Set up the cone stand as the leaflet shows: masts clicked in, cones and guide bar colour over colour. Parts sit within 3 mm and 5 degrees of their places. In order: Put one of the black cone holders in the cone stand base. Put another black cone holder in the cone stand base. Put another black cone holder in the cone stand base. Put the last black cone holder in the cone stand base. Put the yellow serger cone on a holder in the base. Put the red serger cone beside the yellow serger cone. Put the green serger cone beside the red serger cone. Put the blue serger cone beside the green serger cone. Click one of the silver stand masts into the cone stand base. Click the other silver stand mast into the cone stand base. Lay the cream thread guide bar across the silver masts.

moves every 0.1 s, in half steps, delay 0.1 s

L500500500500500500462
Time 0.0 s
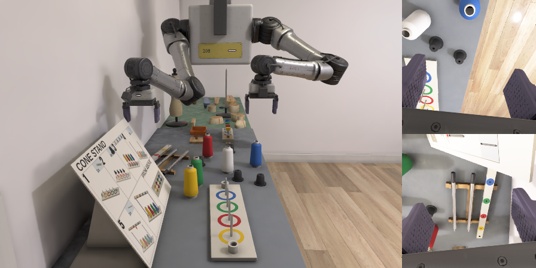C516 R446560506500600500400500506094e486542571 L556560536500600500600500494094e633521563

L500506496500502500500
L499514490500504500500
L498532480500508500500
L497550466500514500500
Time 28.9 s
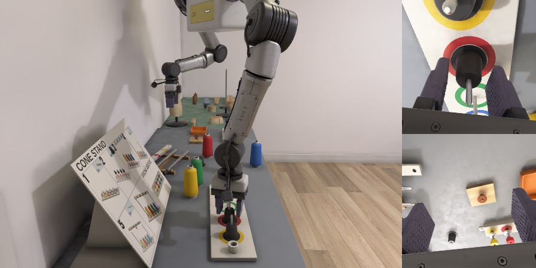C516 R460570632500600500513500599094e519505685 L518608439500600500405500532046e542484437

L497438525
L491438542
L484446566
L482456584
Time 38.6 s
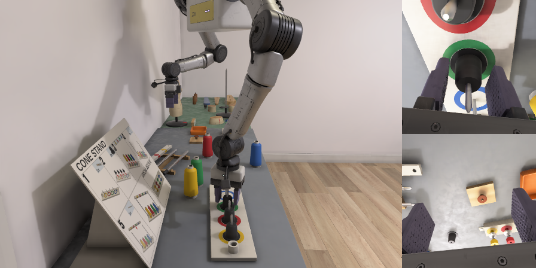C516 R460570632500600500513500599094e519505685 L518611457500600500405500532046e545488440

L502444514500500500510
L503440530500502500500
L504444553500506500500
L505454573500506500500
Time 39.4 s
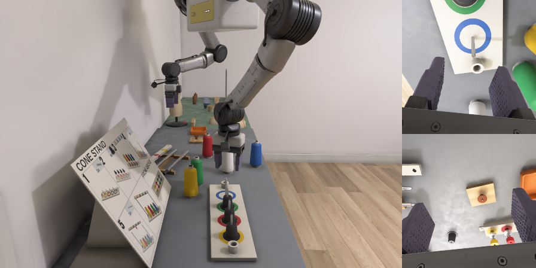C516 R460570632500600500513500599094e519505685 L520590482500600499407500538056e552484438

L514480602500508500500
L511484603500508500500
L511488603501508498500
L512488601501508498500
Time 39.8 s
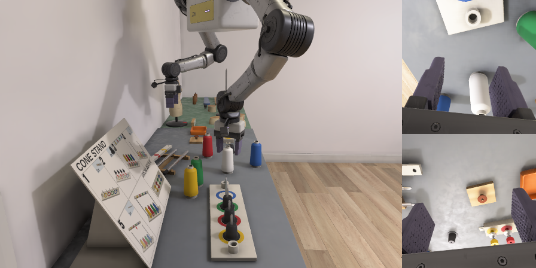C516 R460570632500600500513500599094e519505685 L523586504500600500410500543056e549494444

L512490601500508500500
L513494604500506500500e473566552
L511502603500506500500
L508512599500506500500
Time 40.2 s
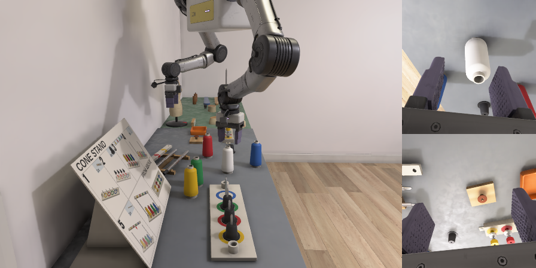C516 R460570632500600500513500599094e519505685 L526584527500600500412500548056e544509456

L511520598500504500500
L509526597500504500500
L508528599
L508530599502504501500
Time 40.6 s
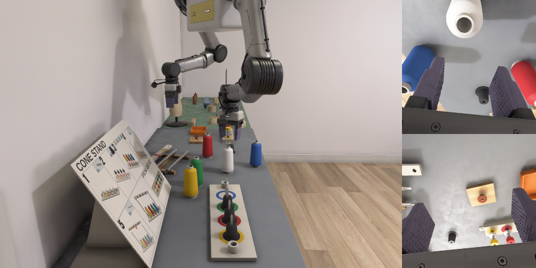C516 R460570632500600500513500599094e519505685 L528589549500600499414500551056e541523474

L508530599
L507530596500504500500
L506530594
L508532590500502500500e487528587
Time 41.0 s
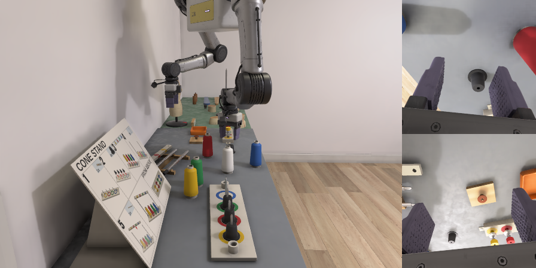C516 R460570632500600500513500599094e519505685 L529596570500600500416500554056e539532494

L507532574500502500500
L503528555
L502522532501502498500
L502516514
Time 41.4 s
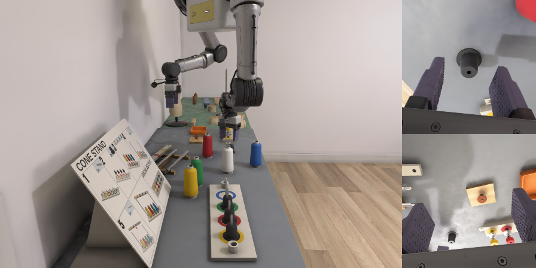C516 R460570632500600500513500599094e519505685 L531603585500600499416500555056e537535507

L500510504
L500504500
hold
hold
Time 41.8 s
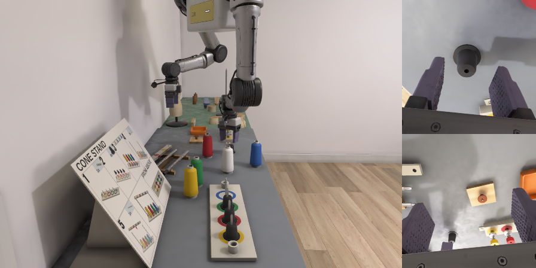C516 R460570632500600500513500599094e519505685 L531604586500600500416501555056e537535508

hold
L503506504
L506514510
L510526516
L512534517501500503500
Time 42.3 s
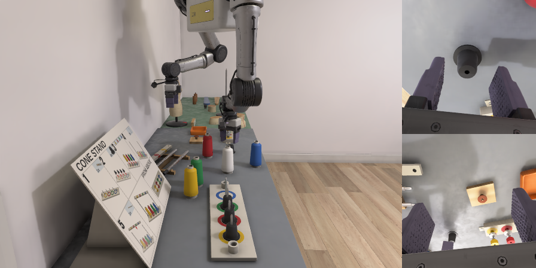C516 R460570632500600500513500599094e519505685 L532607588500600500416501555056e538535511

L507538512
L505538504500500500468
L499528502
L500514500
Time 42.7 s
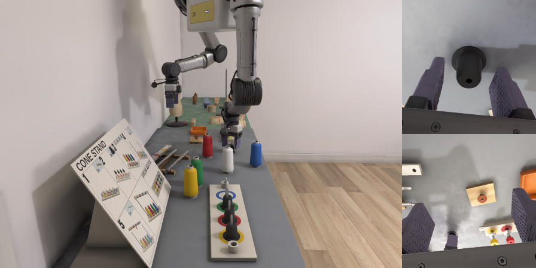C516 R460570632500600500513500599094e519505685 L533615590500600500416500555056e538536515

L500506500
hold
L500500500
hold
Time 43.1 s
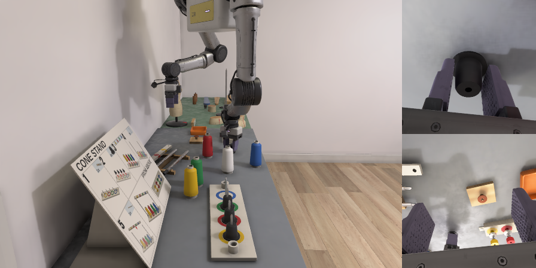C516 R460570632500600500513500599094e519505685 L533616590500600500416500555030e538536516

hold
L500500500500500500492
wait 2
L500492500
L501482498
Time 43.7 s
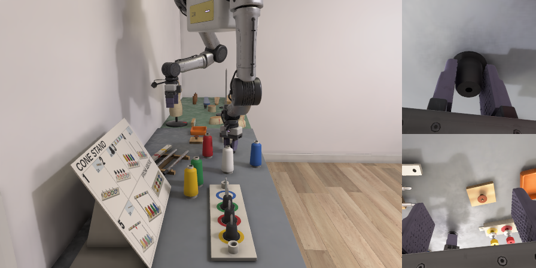C516 R460570632500600500513500599094e519505685 L533616590500600500416500555030e538536515

L499468488500502500500
L497454474500504500500
L495444455500506500500
L492440437500508500500
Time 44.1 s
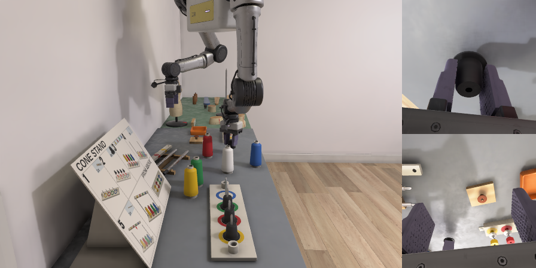C516 R460570632500600500513500599094e519505685 L532606584500600500418500557030e538535506

L491440421500510500500e487480412
L488442413500512500500
L488442408498514499500
L488442408498512499500
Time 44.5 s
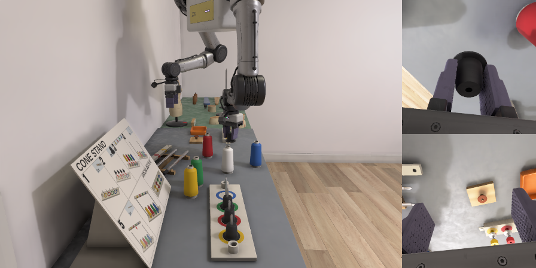C516 R460570632500600500513500599094e519505685 L530593566500600500423500564030e536529486

L487448405500512500500
L486456403500514500500
L483464401500514500500
L479474399500514500500
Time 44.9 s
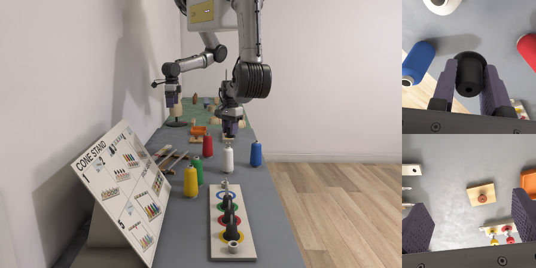C516 R460570632500600500513500599094e519505685 L527582545500600501430499572030e536518465

L478480397500516500500
L479486395500516500500
L479494395498514499500e505422429
L481500396498514499500e508422437
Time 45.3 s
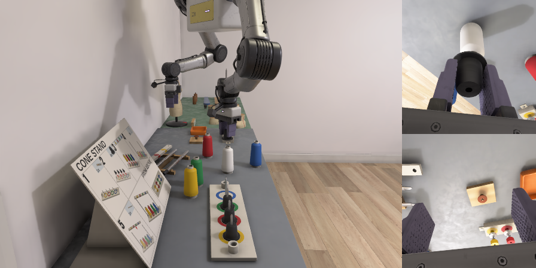C516 R460570632500600500513500599094e519505685 L522579522500600500439500579030e537501448

L484510395499514502500e516426448
L488518395500512500500
L488520395500512500500
L487522396500512500500
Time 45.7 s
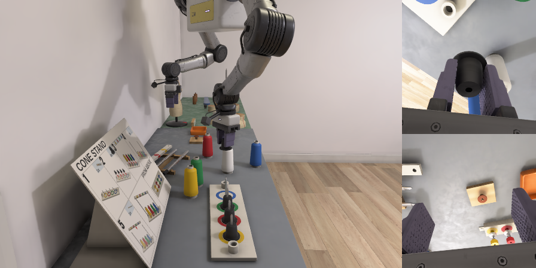C516 R460570632500600500513500599094e519505685 L519583499500600500447500585030e541486438

L487526401500510500500
L488526408500510500500e521472488
L490526427498508499500e519484493
L495526449500506500500e503496499
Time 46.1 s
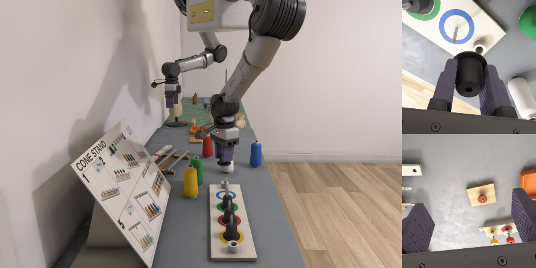C516 R460570632500600500513500599094e519505685 L517588479500600500454500589030e544479435

L495520473499504502500e496500500
L499514488
hold
hold
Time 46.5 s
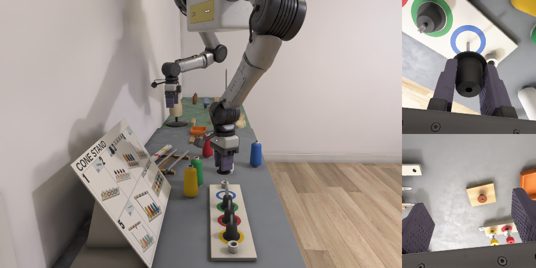C516 R460570632500600500513500599094e519505685 L516592475499600500455500589030e543479435

hold
L504504502
L506510505501500498500
L508518506
L508526506
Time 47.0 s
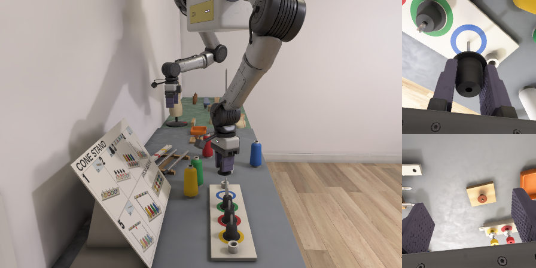C516 R460570632500600500513500599094e519505685 L517593476500600500455500589030e543481436

L505534503
L502542501
L502550501
L500556500
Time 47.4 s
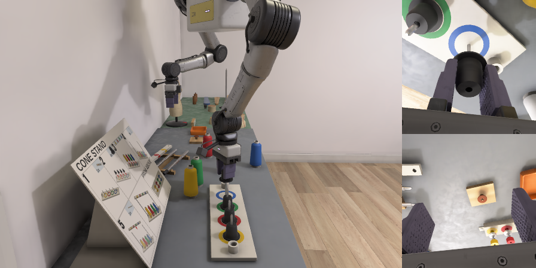C516 R460570632500600500513500599094e519505685 L518602476500600500455500589030e540487439

L500552500
L500542500
L500528500
L500514500
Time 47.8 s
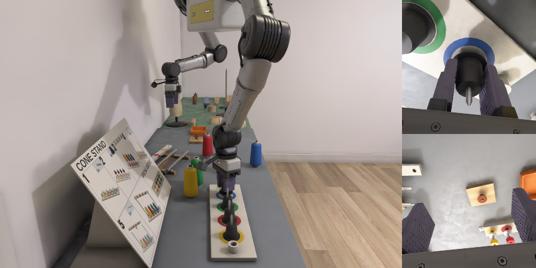C516 R460570632500600500513500599094e519505685 L518612476500600500455500589030e537494443

L498506499
hold
hold
L500500500500500500516
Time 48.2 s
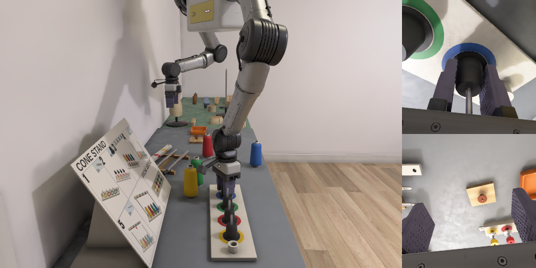C516 R460570632500600500513500599094e519505685 L518613476500600500455500589030e537495443

hold
hold
hold
hold
hold
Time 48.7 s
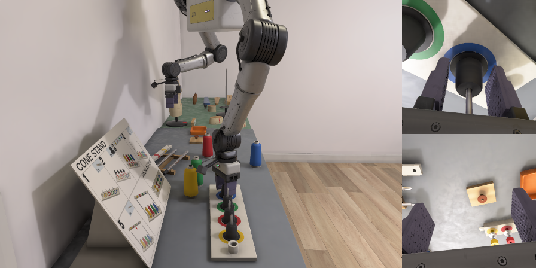C516 R460570632500600500513500599094e519505685 L518613476500600500455500589046e537495443

hold
L500492500
L500480500
L498462499
L496446500500498500526
